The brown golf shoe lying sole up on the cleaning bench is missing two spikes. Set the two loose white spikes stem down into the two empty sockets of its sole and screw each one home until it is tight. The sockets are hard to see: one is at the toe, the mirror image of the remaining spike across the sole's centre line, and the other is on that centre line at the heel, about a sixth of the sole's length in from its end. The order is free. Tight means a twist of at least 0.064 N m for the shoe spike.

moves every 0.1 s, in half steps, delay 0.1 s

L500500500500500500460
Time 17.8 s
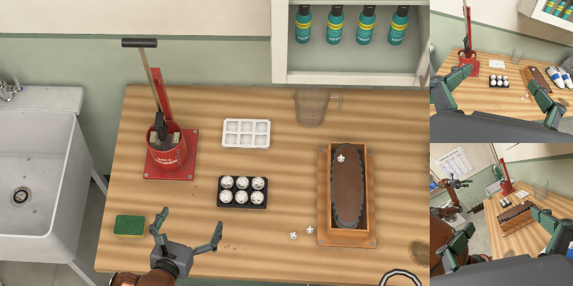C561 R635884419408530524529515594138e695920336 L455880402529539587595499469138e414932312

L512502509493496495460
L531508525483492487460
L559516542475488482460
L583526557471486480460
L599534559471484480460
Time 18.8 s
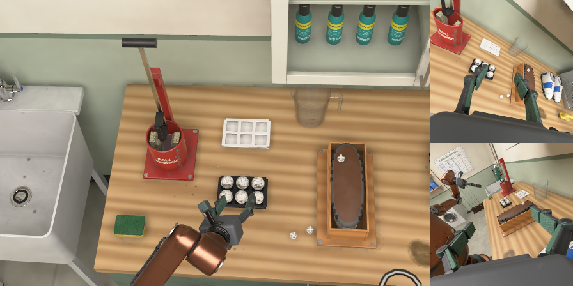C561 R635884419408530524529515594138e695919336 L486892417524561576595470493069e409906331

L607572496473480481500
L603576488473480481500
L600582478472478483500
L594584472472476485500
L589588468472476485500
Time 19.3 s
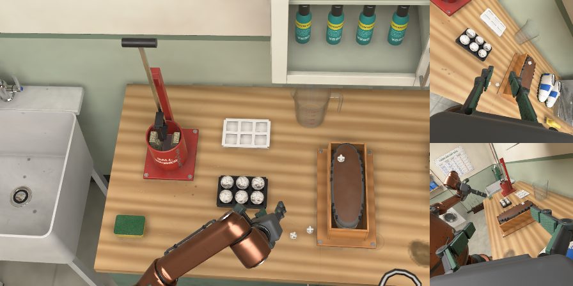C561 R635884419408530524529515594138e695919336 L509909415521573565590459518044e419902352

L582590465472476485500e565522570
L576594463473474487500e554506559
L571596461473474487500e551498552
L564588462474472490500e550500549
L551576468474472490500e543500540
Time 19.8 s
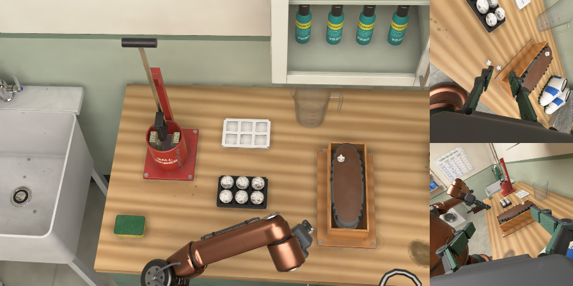C561 R635884419408530524529515594138e695919336 L526930407516584552579458544044e433906369

L531548480479478492500e531496527
L513526488487488495500e513498511
hold
hold
hold
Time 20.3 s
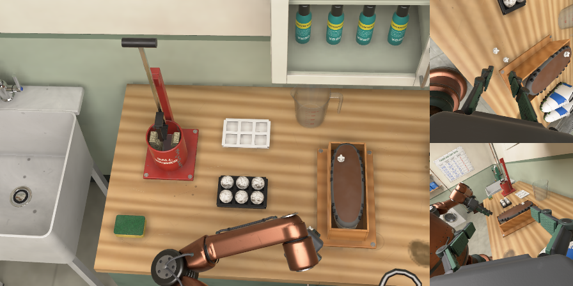C561 R635884419408530524529515594138e695919336 L532939403513589544571461558044e440905374

L499502502497502501500
L489516517491510507500
L478534535482520513500
L471546547476526517500
L470548546474530518500
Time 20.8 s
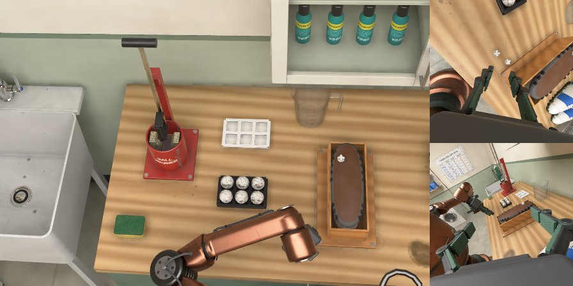C561 R635884419408530524529515594138e695919336 L529942407512592537577468555044e439905374

L473544543474530518500
L476542540475532516500
L480542535473532515500
L482540530473532513490
L490536522474532512500
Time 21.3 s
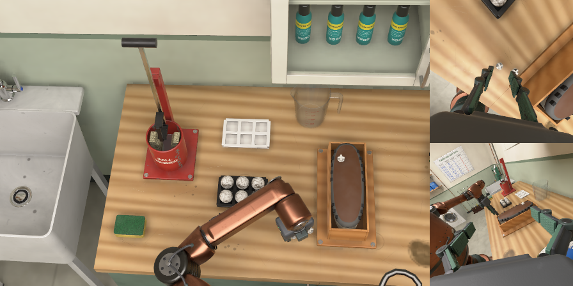C561 R635884419408530524529515594138e695919336 L524952416505599514592490538044e441906375

L496530511475530510500
L500526504483520506500
L500524500
L500520500499502502500
L498514499
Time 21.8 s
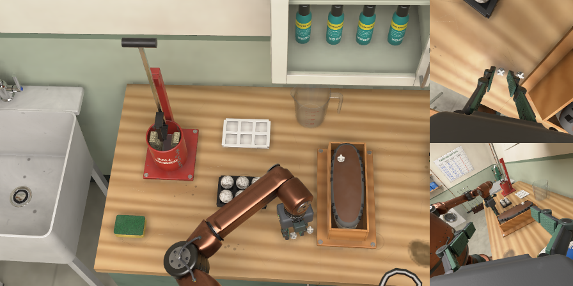C561 R635884419408530524529515594138e695919336 L523959419500600500597500523034e447907379

L500508500
hold
hold
hold
L498500499500500500466
hold
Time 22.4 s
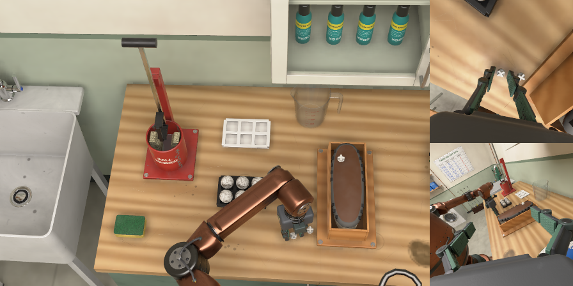C561 R635884419408530524529515594138e695919336 L523961419500600500597500523034e447908379

hold
hold
hold
hold
hold
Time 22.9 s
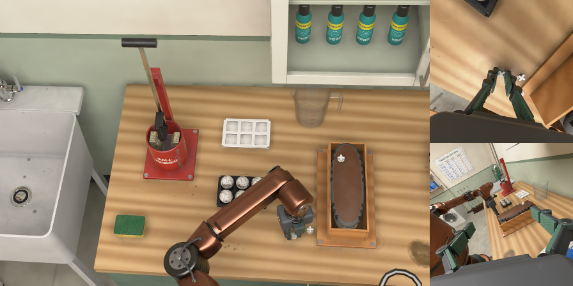C561 R635884419408530524529515594138e695919336 L523961419500600500597500523019e447908379

hold
L500496500
L503480499501496498500
L504460500503492499500e494470504
L506434500508480497500e489446506
L513416501511470494500e489442506
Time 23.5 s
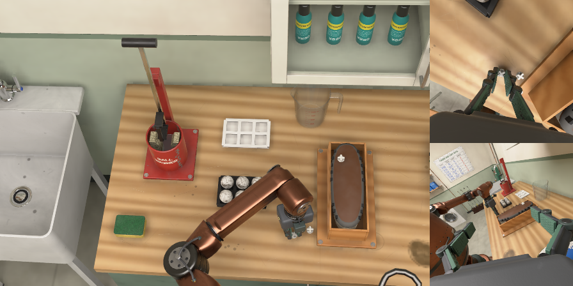C561 R635884419408530524529515594138e695919336 L524958419501600500597499526019e447907379

L519406501512462490500
L529404503512460490500
L538408506512458490500e511444515
R500500500 L551414507511458487500e522440521
L563424509511460487500
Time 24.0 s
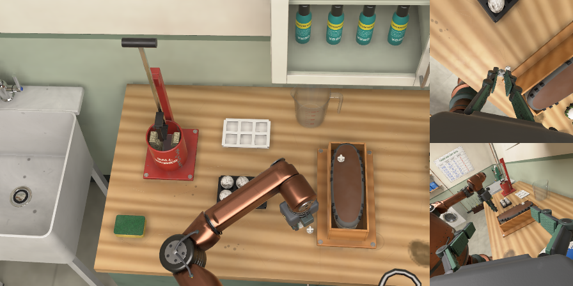C561 R635884419408530524529515595138e695919336 L528938419505599511586490550019e447895381

L572436513512460485500
L582450516510460485500
L590464517511460483500
L594480517512460481500
L594492517512460481500
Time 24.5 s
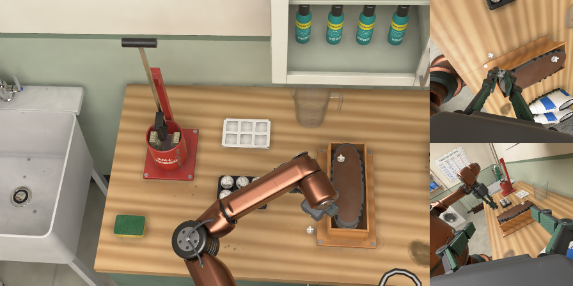C561 R635884419408530524529515595138e695920336 L545925422511597521564477573019e457887388

L582500514510460480500
L564504512510464480500
L536504505508476486500
L515502501
hold
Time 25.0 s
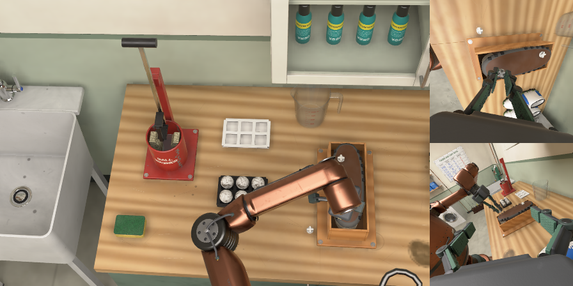C561 R635884419408530524529515594138e695920336 L562924425517593532537464586019e468889392

hold
hold
L500514506487500506500
L501528513472500511500
L504536517462500515500
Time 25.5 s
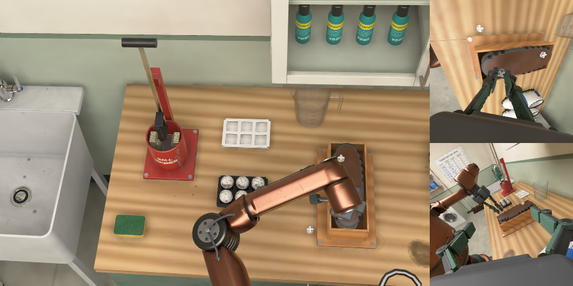C561 R635884419408530524529515595138e695920336 L562925425516594529537467587019e469889392

L505534515460500515500e556490515
L503526510462500515500e554474514
L501516509465500512500e551468511
L500508504475500510500e538476508
hold
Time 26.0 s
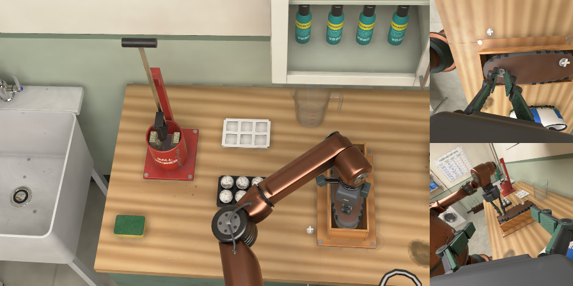C561 R635884419408530524529515594138e695920336 L563932428504600500539499592019e482886395

hold
hold
hold
L498504499
L498508499
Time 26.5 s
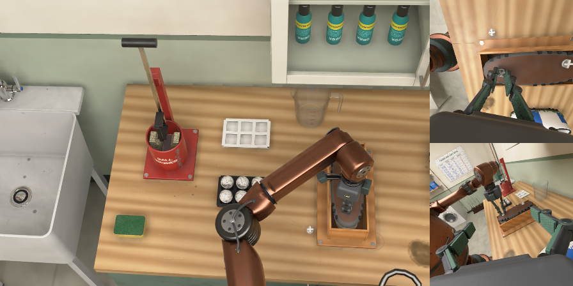C561 R635884419408530524529515595138e695920336 L563932428503600497539502592019e484885396

L498510499
L500508500503508499500
L500504500503544499500
L500500500503584497500
L500498500503612497500
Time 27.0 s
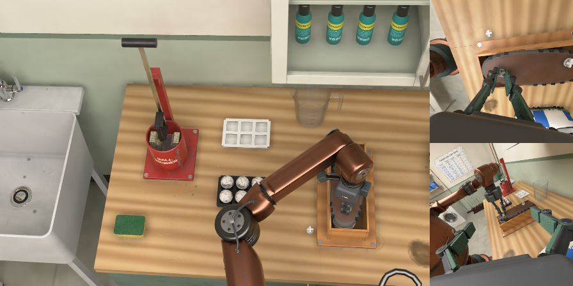C561 R635884419408530524529515594138e695920336 L563934428503600497552501586019e483886396

L500498500503622497500
L502500501503626497500
L503500499503626497500
L503500499503626497500
L501500498504624495500
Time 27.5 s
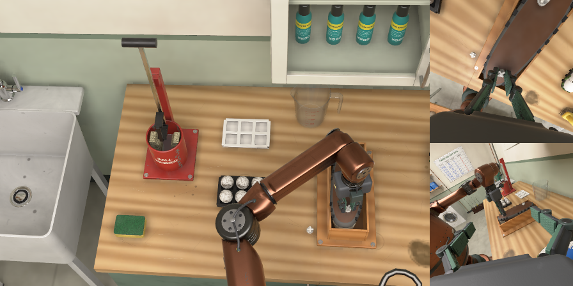C561 R635884419408530524529515594138e695920336 L563934429502600497600498508019e484884396

L500498500504624495500
L498498499504624495500
L501498498503626497500
L501500498503626497500
L501500498503626497500
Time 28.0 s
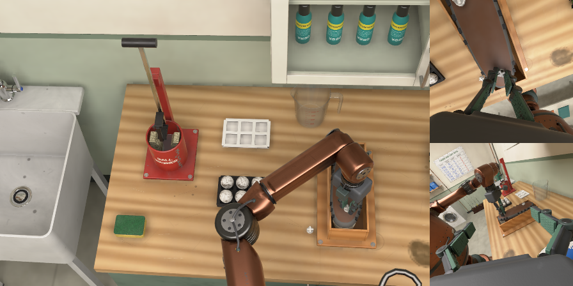C561 R635884419408530524529515594138e695920336 L563933428503600497563496423019e483884396

L501500498503626497500
L499498497504626495500
L499498497503618497500
L498498499503582497500
L500500500
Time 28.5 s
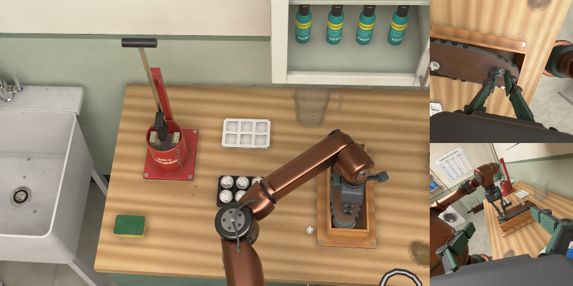C561 R635884419408530524529515594138e695920336 L563933428503600497474498403019e483883396

hold
hold
hold
L498500499500508500500
L498500499500516500500
L499500497500522500500
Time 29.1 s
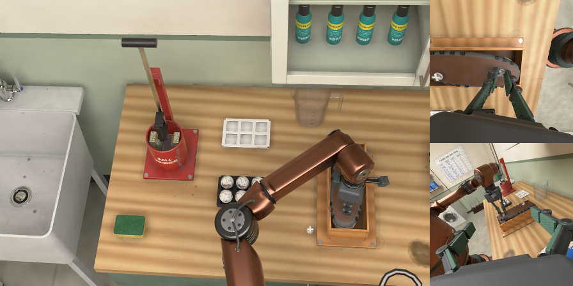C561 R635884419408530524529515594138e695920336 L564933428503600498464499407019e483883396

L501500498500522500500
L501498498500522500500
L500498500500522500500
L498500499501522498500
L498500499501522498500
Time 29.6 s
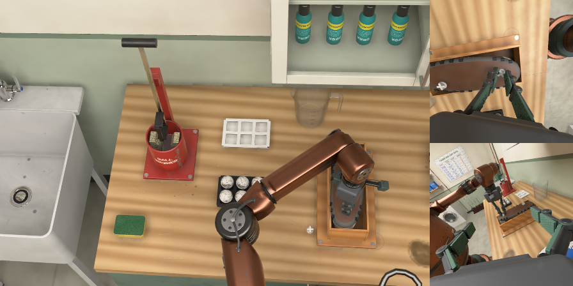C561 R635884419408530524529515594138e695920336 L564933428502600497449499414019e484883396

L498500499501522498500
L500498500500522500500
L500500500500522500500
L501500498502522501500
L499500497503524499500
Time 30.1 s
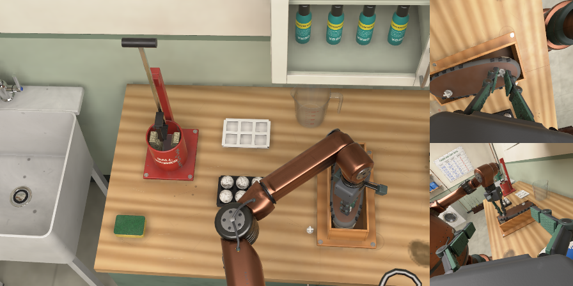C561 R635884419408530524529515594138e695920336 L564933428503600497435499424019e483883396

L498498499501522498500
L498498499500514500500
L500500500500506500500
hold
hold
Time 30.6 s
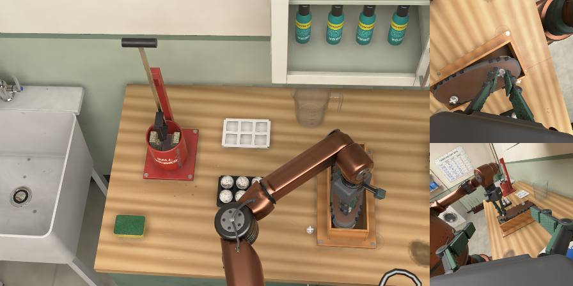C561 R635884419408530524529515594138e695920336 L563933428503600497425500434019e483882396

hold
L498500499497456501500e502508501
L500500500497412503500
L500500500497380503500
L501498503497372503500
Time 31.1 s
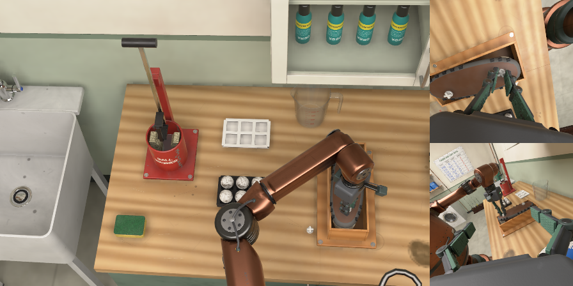C561 R635884419408530524529515594138e695920336 L563934428503600497442499419019e483883396

L499498502497372503500
L499498502497372503500
L500498500497372503500
L500498500497370503500
L498500499497370503500
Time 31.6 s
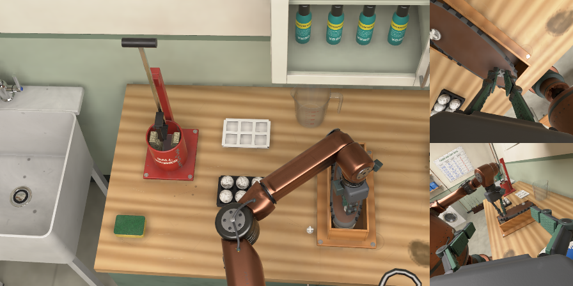C561 R635884419408530524529515594138e695920336 L564934429503600497536496407019e484883396

L498500499496372505500e503510499
L497500501496372505500
L498500499496372505500
L496500499496370505500
L496500499497370503500
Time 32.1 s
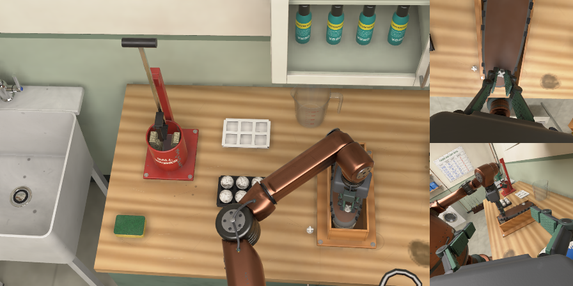C561 R635884419408530524529515594138e695919336 L563933429503600497598497480019e484884396

L497500501497370503500
L498500499497372503500
L499500497496372505500
L499500497497378503500
L498500499497414503500
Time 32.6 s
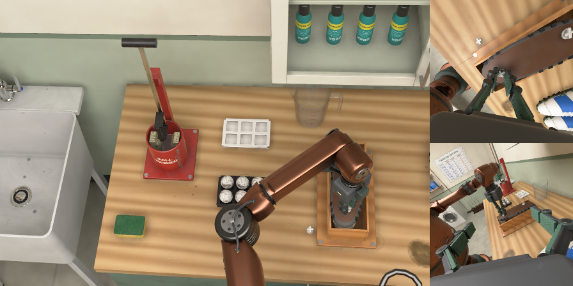C561 R635884419408530524529515594138e695919336 L563933428503600497570500571019e483885396

hold
hold
hold
hold
L499492497513500494500
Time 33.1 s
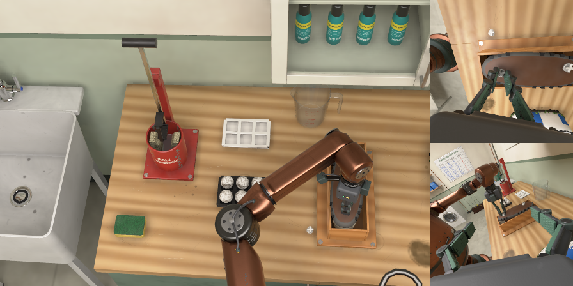C561 R635884419408530524529515594138e695919336 L563934428502600497539502592019e484885396

L498482495527500487500
L494470489537500482500
L490462488539500481500
L489462485541498483500
L488466487537498488500
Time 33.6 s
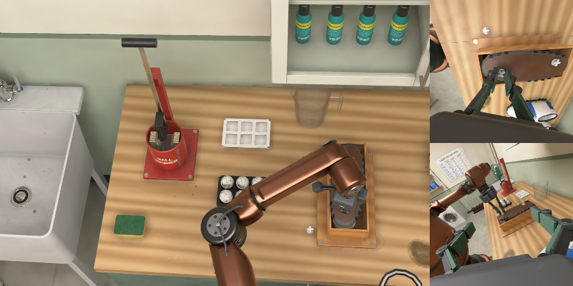C561 R635884419407530524529515595138e695919336 L562929427512598516538481590019e473884393

L494476489524498494500
L496488494
L498498499502500501500
hold
L500500500
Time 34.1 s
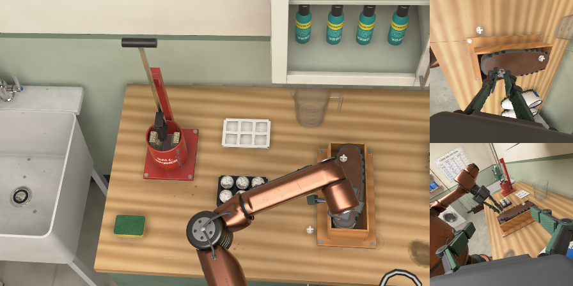C561 R635884419408530524529515594138e695919336 L561925425517593532535464586019e466882391

L500500500497500501500
L500512504487500506500
L500526511475500510500
L501534513465500512500
L501530513461502513500
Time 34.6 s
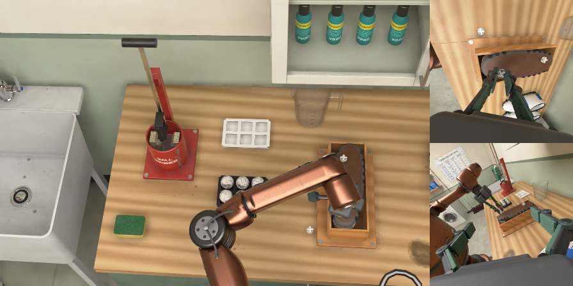C561 R635884419408530524529515594138e695919336 L560927426514596526537471588019e468883392

L500522511461502513500
L502516507465500514500
L500508504477500510500
L502504501487500506500
hold
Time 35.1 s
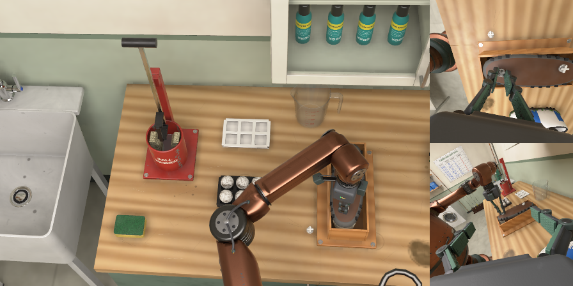C561 R635884419408530524529515594138e695919336 L561932429504600498539500592019e481884395

hold
hold
L500504500503500499500
L500506500
L498508499
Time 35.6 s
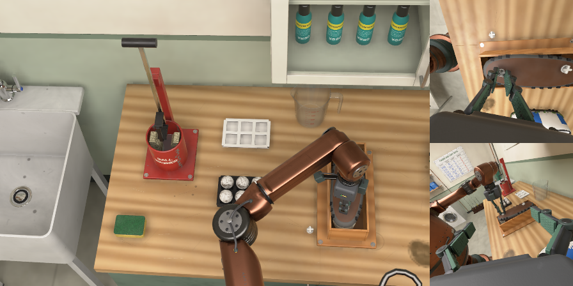C561 R635884419408530524529515594138e695919336 L561932429503600496539502592019e482884395

L498506499500506500500
L500504500501542498500
L499504502503584497500
L501502503504614495500
L499502502506624496500
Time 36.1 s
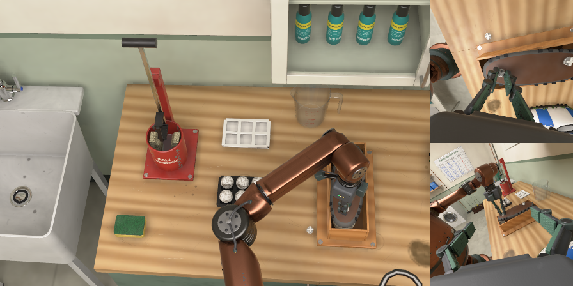C561 R635884419408530524529515595138e695919336 L561933428504600497558500581019e481885395

L499502502505626498500
L500502500505626498500
L502502501505626498500
L502502501504626495500
L502502501504626495500e500506500
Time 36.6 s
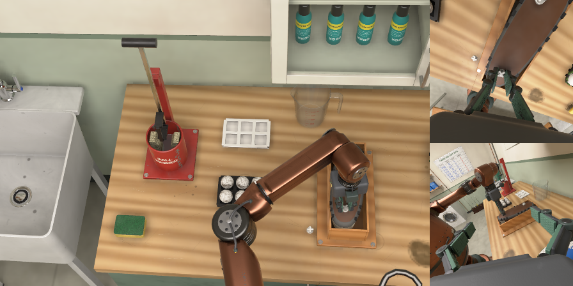C561 R635884419408530524529515594138e695919336 L561933429503600497600497499019e482884395

L500502500504626495500
L501502498506626496500
L501502498506624496500
L501500498505624498500
L501500498503624497500
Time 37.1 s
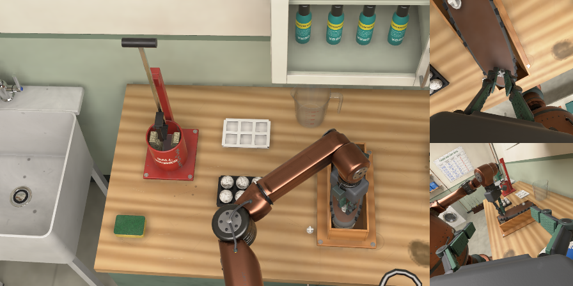C561 R635884419408530524529515594138e695919336 L562933429504600497555496417019e481884395

L501500498503626497500
L501500498504618495500
L498500499503584497500
hold
hold
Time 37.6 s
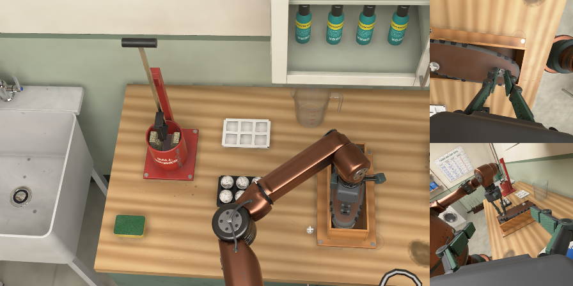C561 R635884419408530524529515594138e695919336 L562934428503600497470498405019e481883395

hold
hold
L501500498501508498500
L501500498501516498500
L501500498501522498500
L500498500500524500500
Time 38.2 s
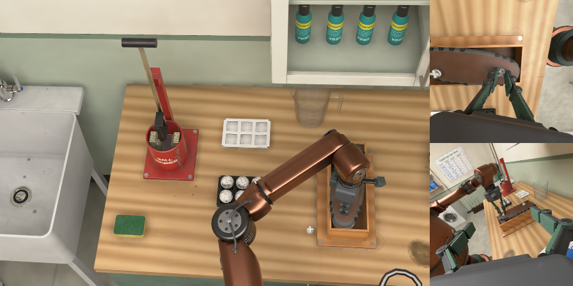C561 R635884419408530524529515594138e695919336 L562934428504600497462499408019e481883395

L500498500500524500500
L501498498501524498500
L501500498501524498500
L501500498501524498500
L500500500500494500500
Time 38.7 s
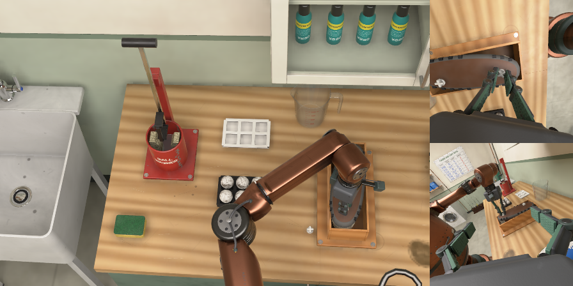C561 R635884419408530524529515594138e695919336 L562934428504600497447499415019e481883395

hold
hold
hold
hold
L498500499500500500525
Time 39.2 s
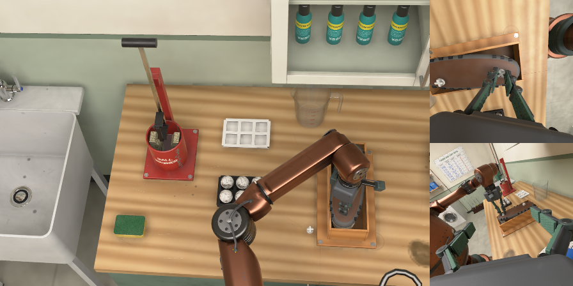C561 R635884419408530524529515594138e695919336 L562934428504600497449499414019e481883395

hold
hold
hold
hold
hold
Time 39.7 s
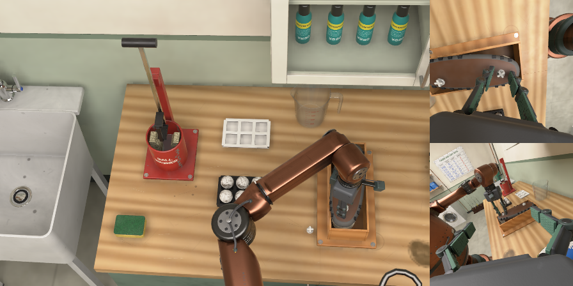C561 R635884419408530524529515594138e695919336 L562934428504600497449499414044e481883395

L500496500505500498500
L499490497515500493500
L496478494528500487500
L493468491537500482500
L486462492537494482500
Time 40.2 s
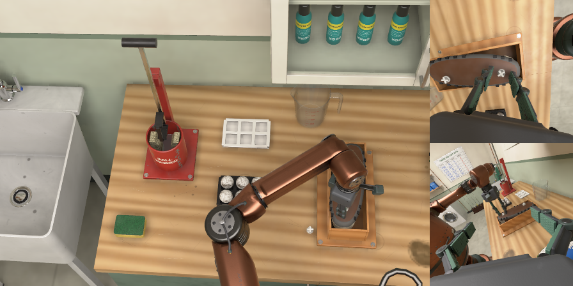C561 R635884419407529524529515595138e695919336 L561931428508599508449511414045e477883395

L474464494527482485500
L462470498518468487500
L447482499511462487500
L437494497509460486500
L430510497509460486500
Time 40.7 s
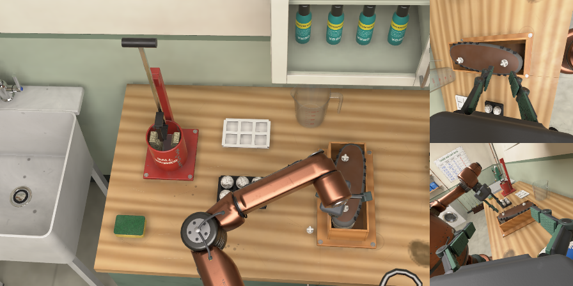C561 R635884419407529524529515595138e695919336 L554925427516594529469533411045e462880390

L434526498509460486500
L441540499509460486500
L448548497508460484500
L455554496509462482500
L461560496509462482500
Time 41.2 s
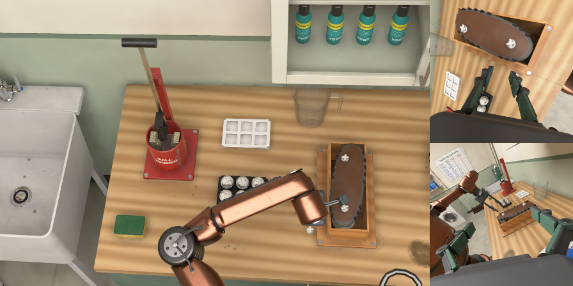C561 R635884419407529524529515595138e695919336 L540932427516590541502541409045e447884382

L465564497509462482500
L471562497510462480500
L480554497510464478500
L487540495510468480500
hold
